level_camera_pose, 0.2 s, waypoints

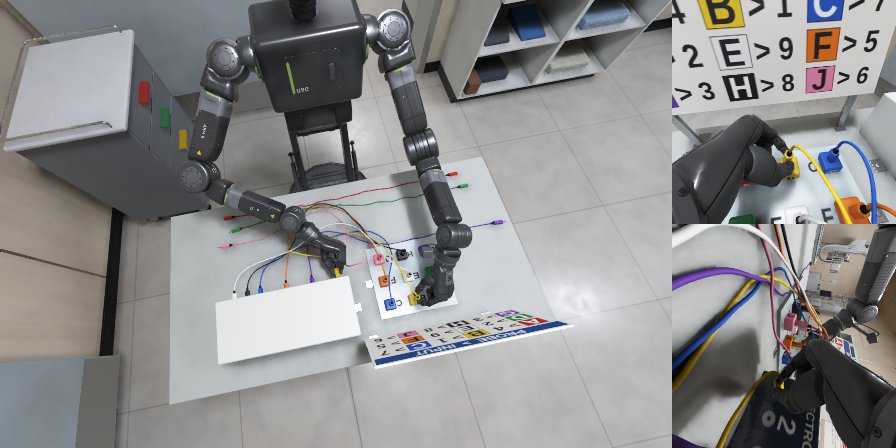R -38 955 210, 16 54 -83, 98 0 19, 3, tips 15 32 125, 16 55 126, 7 45 63, -10 43 56, -22 42 51. L 208 935 124, -51 84 -19, -36 -1 93, 1, tips 15 -37 124, 17 -60 125, 6 -45 62, -11 -43 56, -22 -42 51. Base. Camera 1003, -4 93 36, 100 5 0
R491739303516554417598500519003t500500500i500500500m500500500r500500500l500500500 L552734281449584481464499593001t500500500i500500500m500500500r500500500l500500500 B500500500

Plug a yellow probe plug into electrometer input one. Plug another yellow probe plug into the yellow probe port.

R490740303516554417598500519000t502518495i503484494m500500501r500500501 L551733281449584481464500593000t501489496i501510497
